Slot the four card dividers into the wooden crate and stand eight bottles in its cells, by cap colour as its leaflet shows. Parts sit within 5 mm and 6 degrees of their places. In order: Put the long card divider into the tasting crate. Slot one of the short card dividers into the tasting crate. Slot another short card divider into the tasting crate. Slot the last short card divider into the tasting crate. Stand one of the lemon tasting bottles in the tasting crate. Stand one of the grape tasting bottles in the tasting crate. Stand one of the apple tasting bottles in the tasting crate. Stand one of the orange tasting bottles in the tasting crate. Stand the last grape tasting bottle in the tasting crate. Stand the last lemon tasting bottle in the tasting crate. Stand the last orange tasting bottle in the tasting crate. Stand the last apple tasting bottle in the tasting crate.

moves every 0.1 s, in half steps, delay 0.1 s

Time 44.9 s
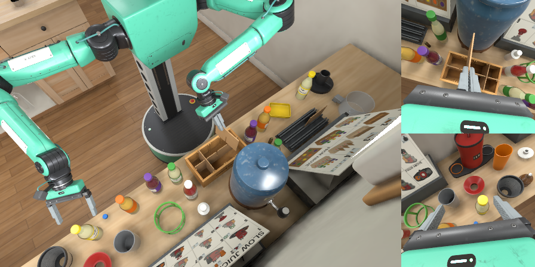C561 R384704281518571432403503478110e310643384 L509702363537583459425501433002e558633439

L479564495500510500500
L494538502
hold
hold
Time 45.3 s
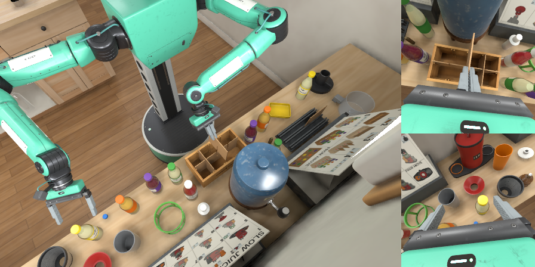C561 R384704281518571432403503477110e310643384 L504713362534583457421501439002e557639437

hold
L499502503500502500500
L498510501
L501518502
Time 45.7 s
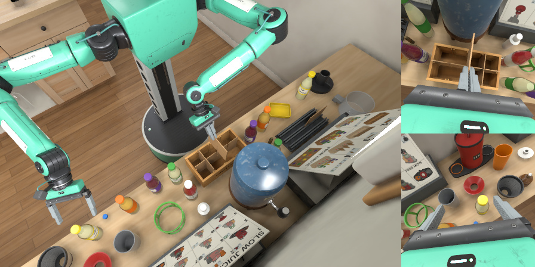C561 R383704281518571432403503478110e310643384 L504714362534583457421501439002e557639437

L501522502
L501520504
L499516504
L501508502
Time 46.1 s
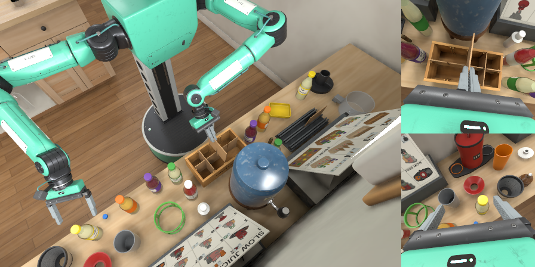C561 R384704281518571432403503478110e310643384 L504718362534583457421501439002e556642436

L502504499
L502504499
L501508502
L499510504497500499500
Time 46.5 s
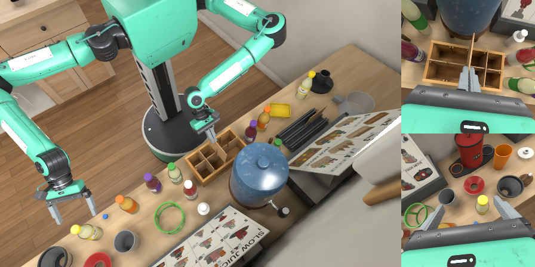C561 R384704281518571432403503478110e310643384 L504720361534583457421501439002e556643436

L498510507
L498506507497500499500
hold
hold
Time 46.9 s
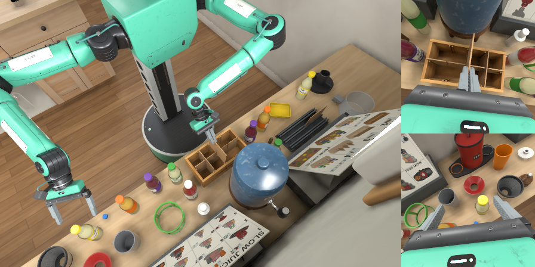C561 R384704281518571432403503478110e310643384 L504722362535582455421500439002e556644436

hold
L499516504497500499500e491506493
L500532506495500498500
L498546505495500498500
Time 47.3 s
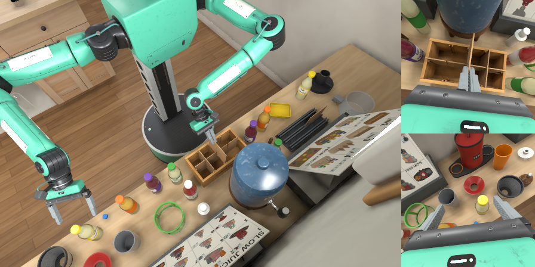C561 R384704281518571432403503478110e310643383 L504725362536581454421500439002e555646435

L499552504
L499552503
L501548504
L499536504
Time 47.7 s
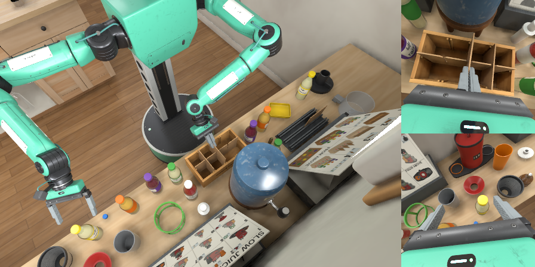C561 R384704281518571432403503478110e310643383 L504736362536581453421500439002e554653434

L499524504
L499512503
Le497498497
hold
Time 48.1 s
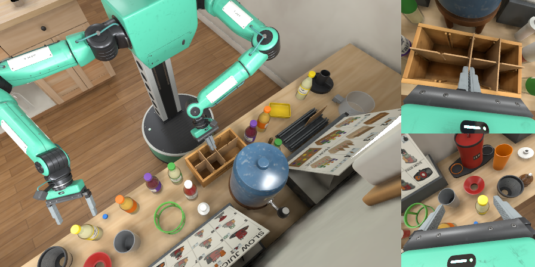C561 R384704281518571432403503477110e310643383 L504740362536580453421500439002e553655434

hold
R494506494503506501495 L501498502500500500520
R486516484505512502460
R478524474508520506460
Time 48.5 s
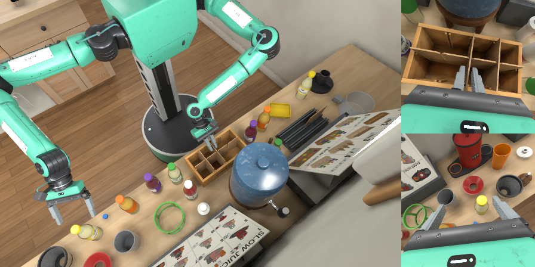C561 R382706279515573433402503482084e311644382 L504740362536580453421500439022e553655434

R475526471510522505476 L501494502
R476524474508520504500 L503468503
R481518481506516504500 L508438506500498500500
Re511508482 L520410510500492500500e518444515
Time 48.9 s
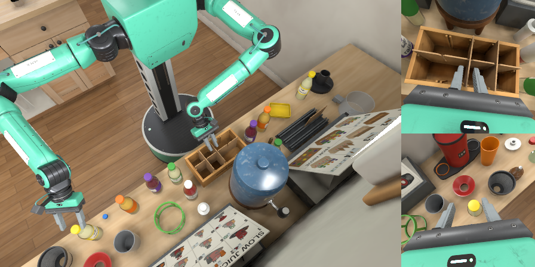C561 R377711273503577436400500495060e315647376 L505734362537581453421500439022e555651435

R498500501 L536398513500486500500e524436521
R501496502500500500500 L558400520500480500500e532438531
L577416526500472500500e537450538
L596436532500466500500e541462545
